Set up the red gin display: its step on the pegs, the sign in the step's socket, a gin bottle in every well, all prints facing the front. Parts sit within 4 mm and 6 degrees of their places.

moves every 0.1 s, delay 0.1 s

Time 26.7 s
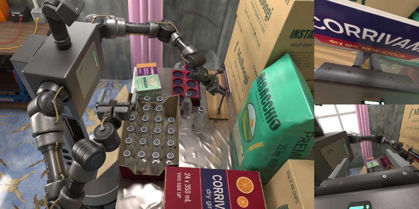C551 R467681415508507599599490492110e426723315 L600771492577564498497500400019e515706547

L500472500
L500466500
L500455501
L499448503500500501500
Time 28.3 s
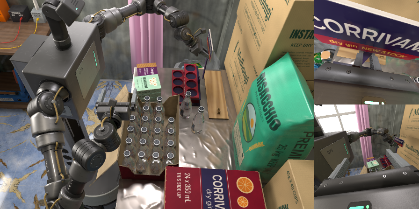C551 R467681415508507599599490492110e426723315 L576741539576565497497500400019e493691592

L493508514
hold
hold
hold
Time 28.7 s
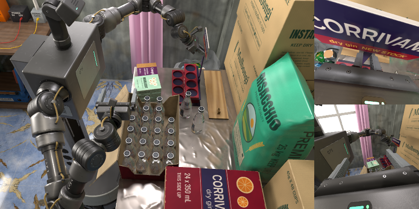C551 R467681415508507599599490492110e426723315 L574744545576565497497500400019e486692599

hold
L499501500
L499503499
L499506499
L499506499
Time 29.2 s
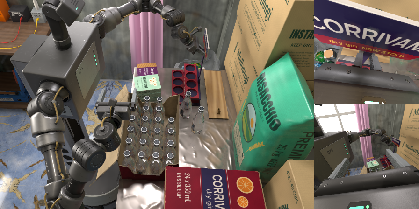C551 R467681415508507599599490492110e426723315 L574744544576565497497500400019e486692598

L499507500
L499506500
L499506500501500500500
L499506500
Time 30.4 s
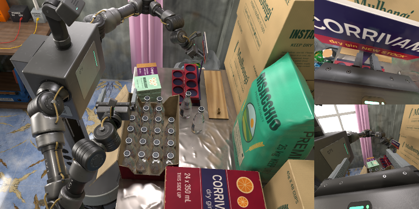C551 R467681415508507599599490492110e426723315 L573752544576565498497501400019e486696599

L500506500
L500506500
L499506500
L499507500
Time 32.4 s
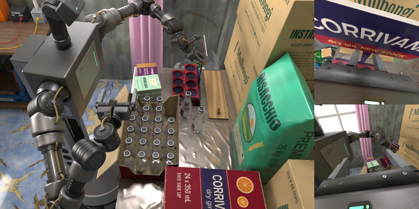C551 R467681415508507599599490492110e426723315 L573757544576565498497501400045e486697598

hold
hold
hold
L493499501
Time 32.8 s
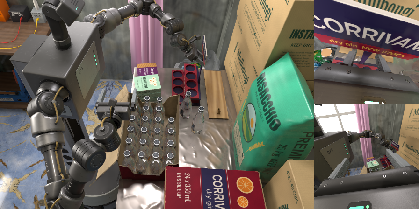C551 R467681415508507599599490492110e426723315 L573757544576565498497501400054e486697598

L483497500500501500500
L469494494500503500500
L459492485500506500500
L464493467500511500500
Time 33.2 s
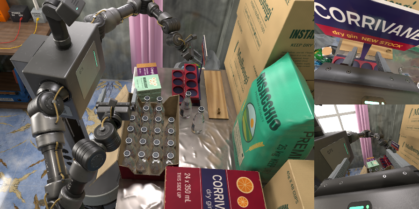C551 R467681415508507599599490492110e426723315 L566756543576565496494501400054e483697601

L476495450500516501500
L486498438500520501500
L488499437500521501500e520501483
L485499441501522501500
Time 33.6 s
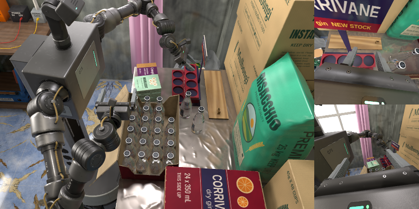C551 R467681415508507599599490492110e426723315 L556754525573566481474501403054e485697599

L481497445500522500500
L477497450500522500500
L475499453500522500500
L473498455500522501500
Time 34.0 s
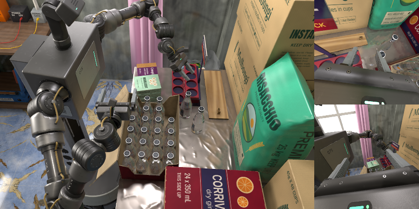C551 R467681415508507599599490492110e426723315 L549753505565566462448501414054e491698594

L471499457500522501500
L468499460500521501500
L466499462500521501500e510499489
L465498464500521501500
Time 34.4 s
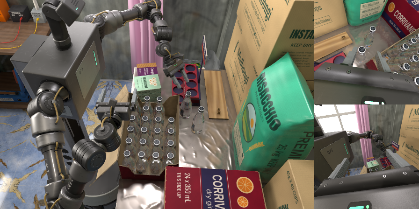C551 R467681414508507599599490492110e426723315 L538753489551567446427501432054e494699590

L464498464500522500500
L462499465500522500500
L460499466500522501500
L458499468500522501500
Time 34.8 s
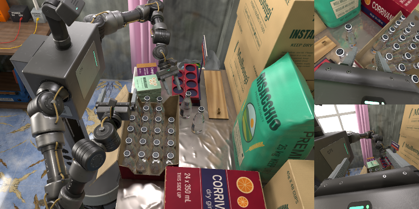C551 R467681415508507599599490492110e426723315 L524752476534567434411501455054e498700585

L456499468501522501500
L453499468501522501500
L451499467500521501500
L449500466500521501500e519501467
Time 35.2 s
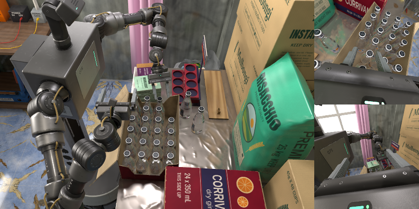C551 R467681415508507599599490492110e426723315 L507752464514568428402500482054e504701577

L449503465500520500500
L458511468500518500500
L470520473500514501500
L485521483500509501500
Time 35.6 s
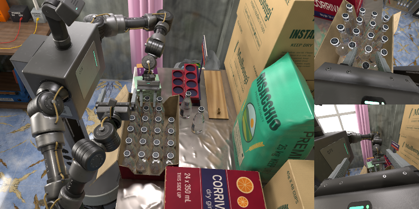C551 R467681414508507599599490492110e426723315 L490754451495568427400500506054e511703563

L494516491
L498509497500502500500
hold
hold
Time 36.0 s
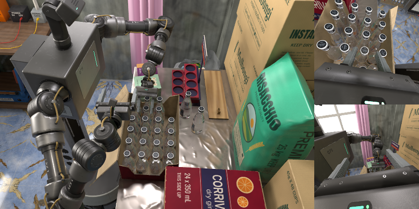C551 R467681415508507599599490492110e426723315 L487760448490568428401499513054e511709558

hold
hold
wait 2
L501507496
L502515491500500500497
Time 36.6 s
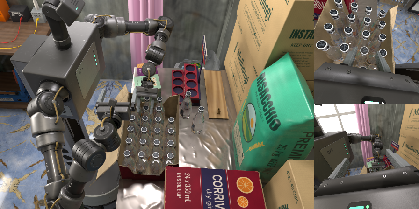C551 R467681415508507599599490492110e426723315 L487760448490568428401499513054e511709558

L503522488500501500500
L503523488
L502520490500500499495
L499515492
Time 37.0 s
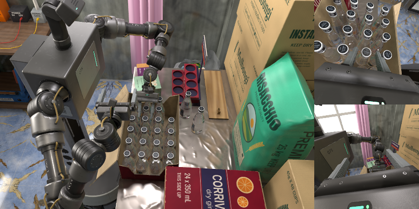C551 R467681414508507599599490492110e426723315 L488767444490568428401499514051e511715555

L499508495
hold
hold
L500500501499500500460
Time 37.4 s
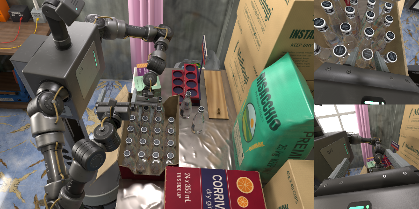C551 R467681414508507599599490492110e426723315 L488771442490569428401500513046e511718552

L500500501499500500460
L500500501500500500468
L500500500
hold
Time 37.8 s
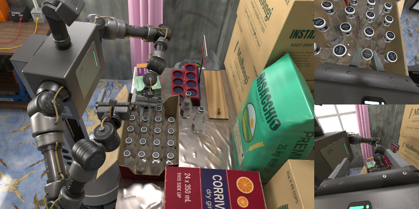C551 R467681415508507599599490492110e426723315 L488771442491568427401500513029e510719553

hold
hold
L500490500
L500479500e507480498
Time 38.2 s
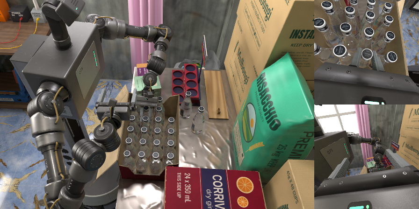C551 R467681414508507599599490492110e426723315 L488771442491568428401501513029e510719553

L501461499500498501500e511466496
L500448500500496500500e512458495
L500437500499493500500e512447494
L500435500499490500500e510440490
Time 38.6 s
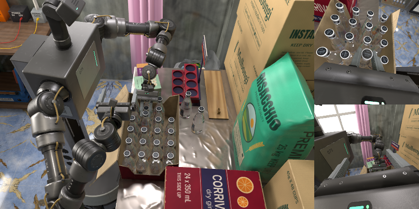C551 R467681414508507599599490492110e426723315 L488757442493569428400500510029e514709551

L502434501499488500500e509432489
L503435501500487500500e503429487
L506434504500486500500e496425492
L509436508500485500500e489426499
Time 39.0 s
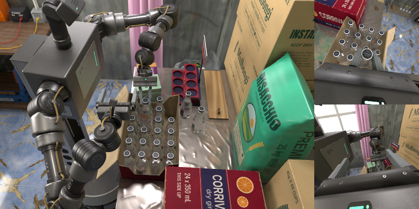C551 R467681414508507599599490492110e426723315 L489733442504568427400500495029e517685547

L517441518500485500500e481435514
L525448526500484499500e479449528
L535461536500483500500e478469540
L541475543499482500500e479488545
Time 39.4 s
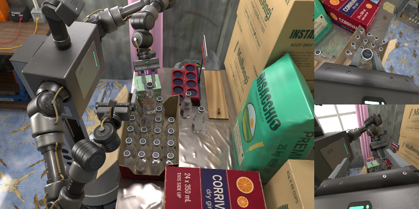C551 R467681414508507599599490492110e426723315 L496712449518569430403500475029e511660551

L546491547500482500500e481502548
L546501548500482499500e483510544
L546508548500482499500e483514540
L545509549500481500500
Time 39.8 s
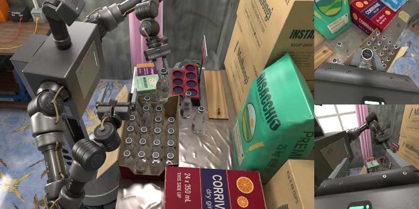C551 R467681415508507599599490492110e426723315 L513709466534569436411500454029e504659568

L543510551500481500500
L541510552500480500500
L540511554500480499500
L538511554500480500500
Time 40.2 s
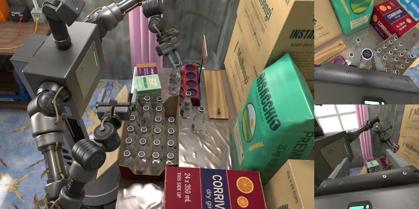C551 R467681415508507599599490492110e426723315 L529713485549569446426500433029e498665582

L536511555500481500500e480512526
L534511555500481500500
L531511557501482499500
L529511558501482499500
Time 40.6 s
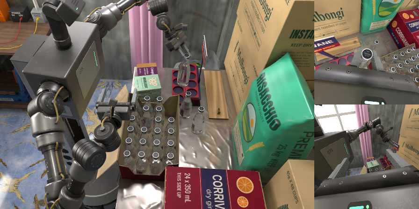C551 R467681415508507599599490492110e426723315 L544718505560569460445500417029e491671592

L526512559500482500500
L524512560500482500500
L521513561500483500500
L519512562501483499500e478511518
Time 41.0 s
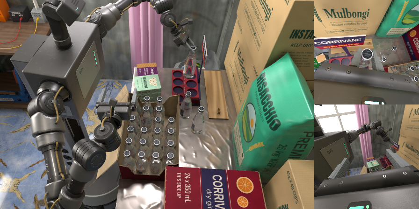C551 R467681415508507599599490492110e426723315 L554723528568569475465500406029e483677600

L516513563500484499500e476509518
L513513564500484499500
L509514564500486500500
L506516562500487500500
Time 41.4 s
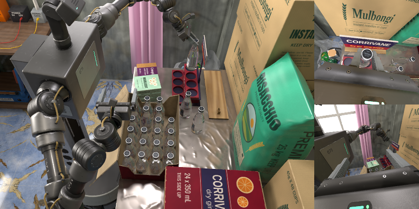C551 R467681415508507599599490492110e426722315 L560729551572569489485500401029e474681607

L505524555500488500500
L503533544500489500500
L501538528501491500500
L500534513
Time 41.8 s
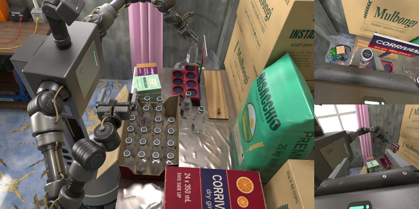C551 R467681415508507599599490492110e426723315 L562739571572569500500500400029e466686612

L499525503500498499500
L498515499
hold
L498500499500500500500
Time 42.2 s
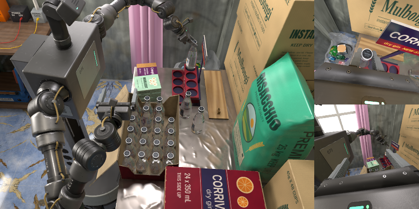C551 R467681415508507599599490492110e426722315 L563749573573569503504500400029e465689612

hold
hold
hold
hold
hold
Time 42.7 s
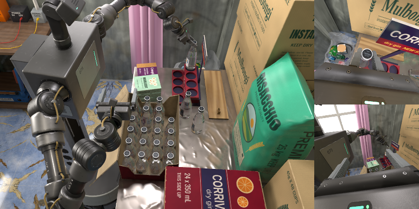C551 R467681415508507599599490492110e426723315 L563749573572569503504501400029e465689612

L498497499
hold
L499497499
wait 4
L499500499500499499500
L499502499500498499500
L498504499500498499500
